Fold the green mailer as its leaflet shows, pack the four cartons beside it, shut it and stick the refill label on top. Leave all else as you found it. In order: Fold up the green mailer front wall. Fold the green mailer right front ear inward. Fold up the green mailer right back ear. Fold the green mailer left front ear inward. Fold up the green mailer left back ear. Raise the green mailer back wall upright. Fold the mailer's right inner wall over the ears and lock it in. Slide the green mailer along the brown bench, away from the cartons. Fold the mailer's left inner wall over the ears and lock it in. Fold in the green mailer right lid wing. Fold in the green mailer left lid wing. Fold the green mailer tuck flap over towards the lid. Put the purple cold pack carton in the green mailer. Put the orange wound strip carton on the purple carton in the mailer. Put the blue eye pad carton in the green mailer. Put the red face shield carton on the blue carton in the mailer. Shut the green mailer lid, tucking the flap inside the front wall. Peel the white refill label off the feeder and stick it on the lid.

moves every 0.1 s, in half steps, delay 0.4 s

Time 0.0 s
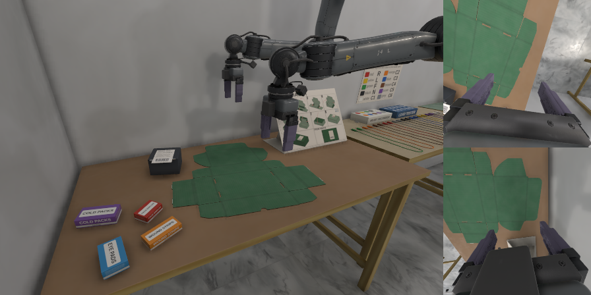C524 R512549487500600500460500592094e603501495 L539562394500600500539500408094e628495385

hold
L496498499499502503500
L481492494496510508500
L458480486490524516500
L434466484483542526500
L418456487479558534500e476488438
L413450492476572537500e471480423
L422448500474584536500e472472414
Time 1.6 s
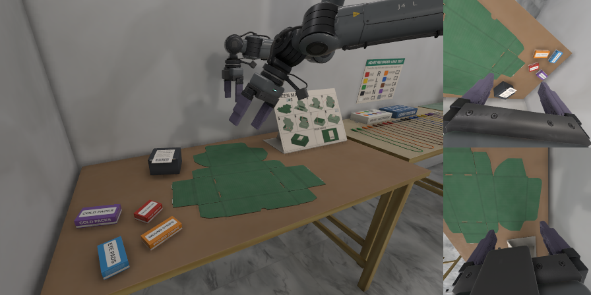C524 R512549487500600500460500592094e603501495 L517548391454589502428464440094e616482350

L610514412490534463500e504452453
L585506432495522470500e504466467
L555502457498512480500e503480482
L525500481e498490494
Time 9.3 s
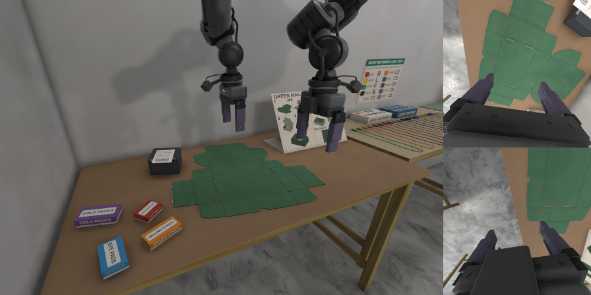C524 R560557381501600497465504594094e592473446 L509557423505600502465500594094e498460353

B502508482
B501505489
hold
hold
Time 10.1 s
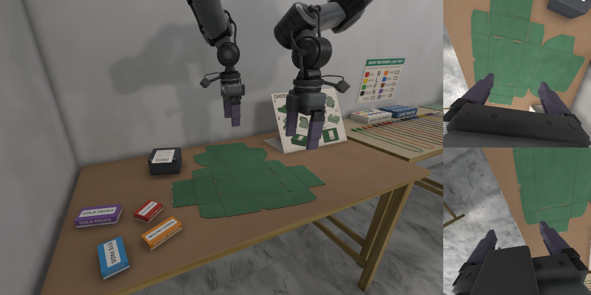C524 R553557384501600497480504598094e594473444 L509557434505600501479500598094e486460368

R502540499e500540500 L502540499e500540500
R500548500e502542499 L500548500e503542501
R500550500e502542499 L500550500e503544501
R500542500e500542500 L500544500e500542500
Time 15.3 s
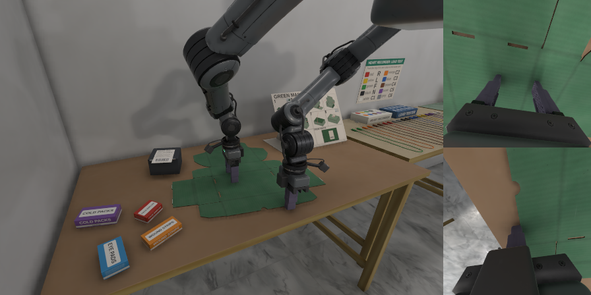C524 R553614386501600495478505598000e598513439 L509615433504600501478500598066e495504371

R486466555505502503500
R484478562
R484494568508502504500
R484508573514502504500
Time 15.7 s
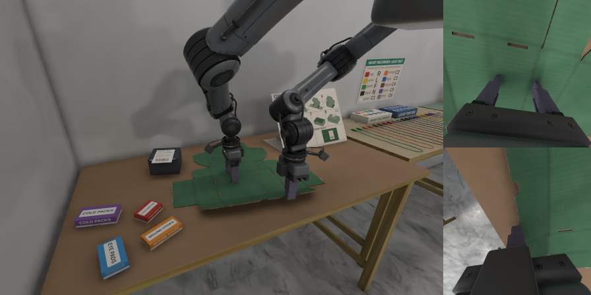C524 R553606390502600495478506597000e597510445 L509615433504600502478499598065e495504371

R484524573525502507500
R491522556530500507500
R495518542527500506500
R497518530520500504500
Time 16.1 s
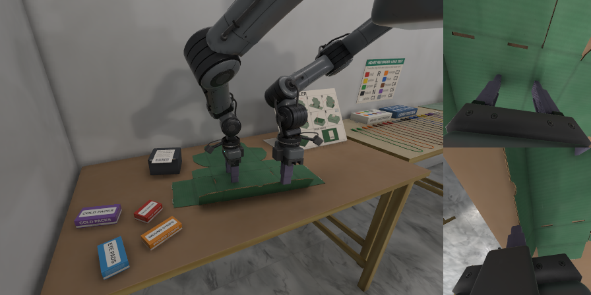C524 R551598399502600495478505597000e598507453 L509615433504600501478500598065e495504371

R499516523516500503500
R500514519513500502500
R501514516513502502500
R501514515511502503500
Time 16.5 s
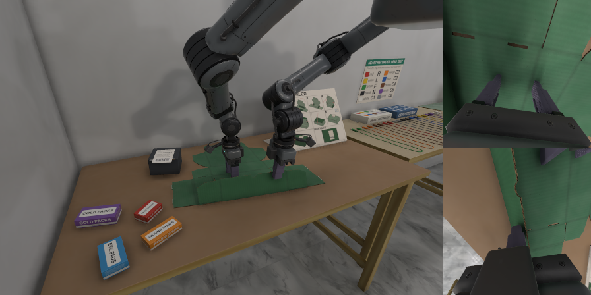C524 R547602412497599513479486597000e596506452 L509615433504600501478500598065e495504371

R502518514511500503500
R501522516513500502500
R501524516513500500500
R501528516511500501500
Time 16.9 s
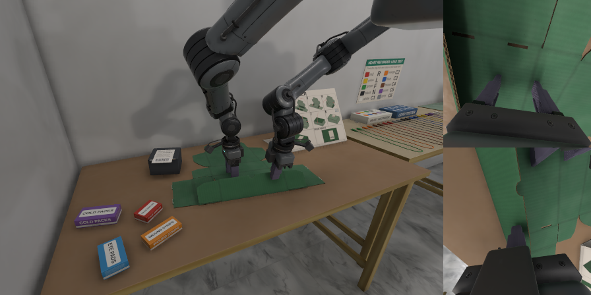C524 R546605415495597523479476595000e595506450 L509615433504600501478500598065e495504371

R501532516509500501500
R503536516509500501500
R502534514
hold
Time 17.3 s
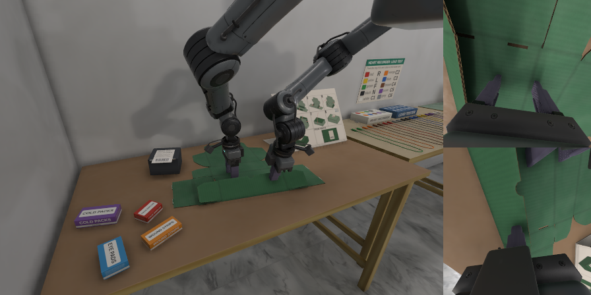C524 R546607417493595531480468593000e594507446 L509615433504600501478500598065e495504371

hold
hold
hold
hold
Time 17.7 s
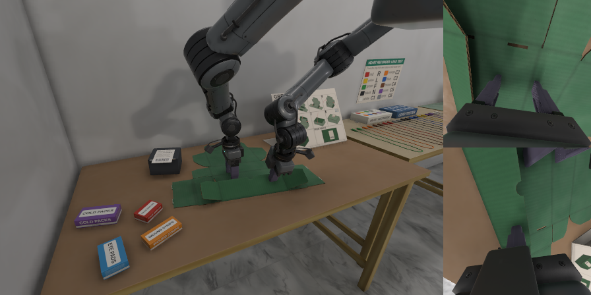C524 R546609418492593537480462590000e594508443 L509615433504600501478500598065e495504371

hold
hold
hold
R506516504
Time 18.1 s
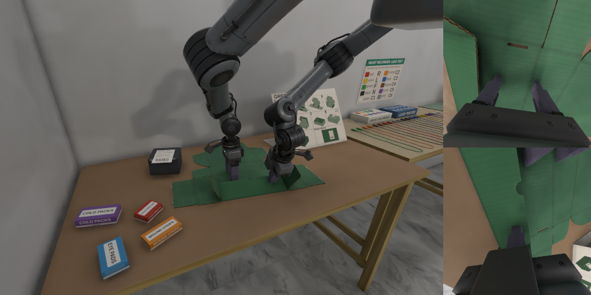C524 R545610419492593537480462590000e594508443 L509615433504600501478500598065e495504371

R504518505e510512499
R504520505e514514498
R504520505e512512498
R504520505500502500500
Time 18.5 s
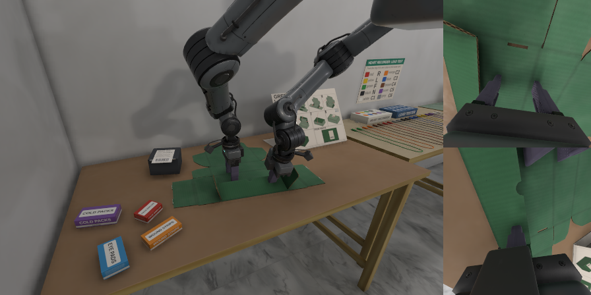C524 R545611419492593536480463591000e594508443 L509615433504600501478500598065e495504371

hold
hold
R508502498491500499500 L506520487
R511482488482500495500 L507520489
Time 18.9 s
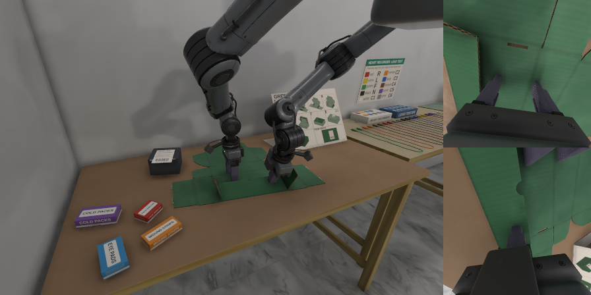C524 R545611419492593536480463590000e596510443 L509615433504600501478500598065e495504371

R515464481479498494500 L508520491
R515454474477498495500
R519444467475500493500
R520438458473500496500e508484537
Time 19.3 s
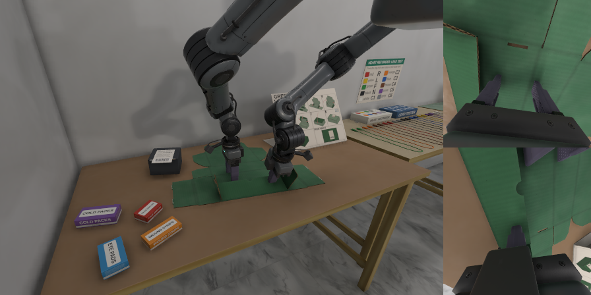C524 R545610419492594534480465591000e596510445 L509615433504600501478500598065e495504371

R521450449473498515500e525484557
R526466445474498531500e558500569
R538480442475498540500e584510570
R542490442477498539500e596514562
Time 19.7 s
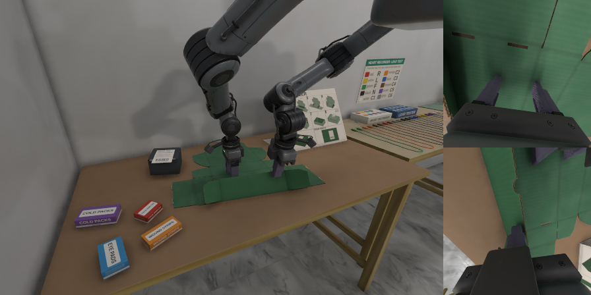C524 R548600413496598517478482596000e599509452 L509615433504600501478500598065e495504371

R552514458485498526500e575514537
R555540474e542510514
R541562489501494502500e514504504
R531570505504486501500e497496503
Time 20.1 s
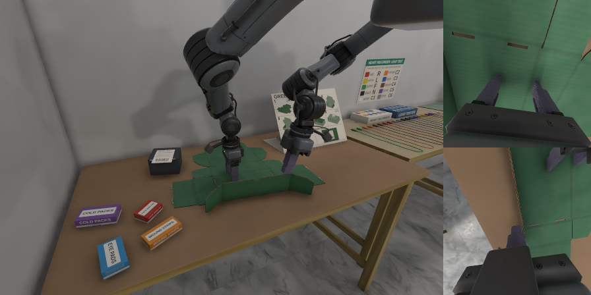C524 R553592402477597498478496597000e610508465 L509615433504600501478500598065e495504371

R536548522509470503500e489480518
R545520534516454503500e490464535
R538506545518448503500e510468537
R526502548518448503500e533480536
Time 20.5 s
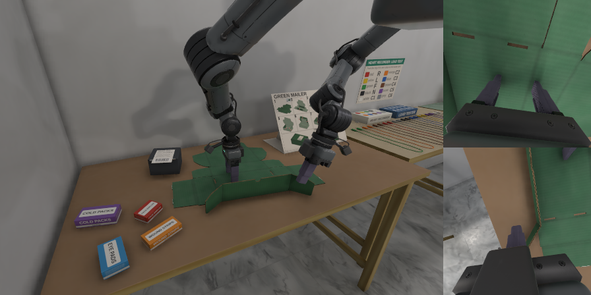C524 R563599396466594492475499597000e620510470 L509615433504600501478500598065e495504371

R513502553518448505500e540488531
R496500554518446505500e525484526
R482500550518446505500e510482518
R471500545520448504500e487476513
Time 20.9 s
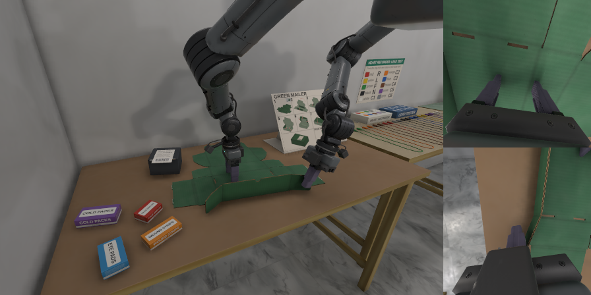C524 R570606403466594492448488584000e620505475 L509615433504600501478500598065e495504371

R463502535520448502500e474480504
R460502526518448503500e472486498
R458500514518448505500
R456500506520448504500e456488487
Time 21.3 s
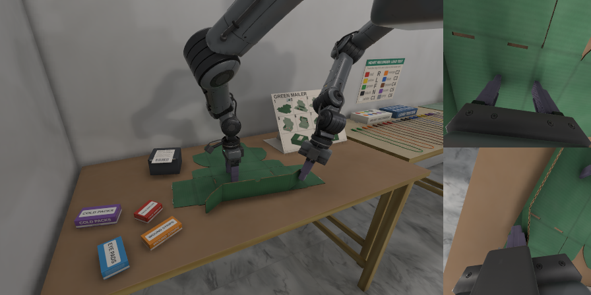C524 R570606415466594492419476554000e625501481 L509615433504600501478500598065e495504371

R454500494518452505500e462498481
R459500484514460504500
R464500478509472503500
R471500474506484500500
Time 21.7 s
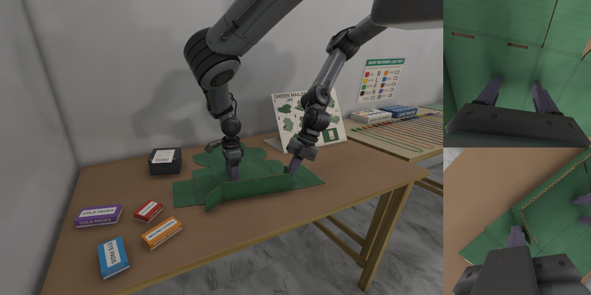C524 R561606421467594492406469514000e618497481 L509615433504600501478500598065e495504371

R479500469
R483500466
R491502478
hold
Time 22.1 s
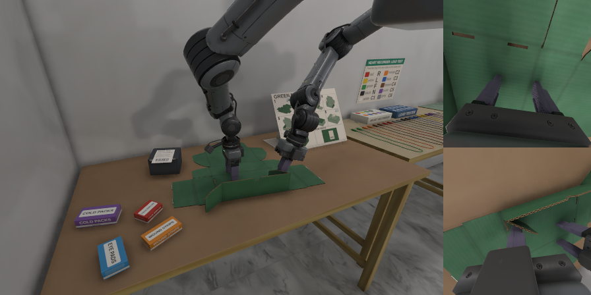C524 R551606419467594492408466481000e609496476 L509615433504600501478500598065e495504371

R506500498
hold
hold
R512478517
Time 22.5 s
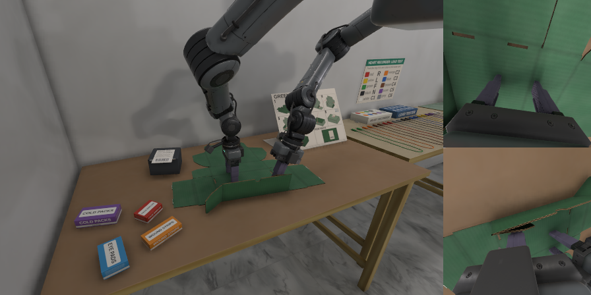C524 R546606413468594492408467478000e605498472 L509615433504600501478500598065e495504371

R519456538
R527444550
R535444550500500494500e524450549
R548468562505500482500e516456537
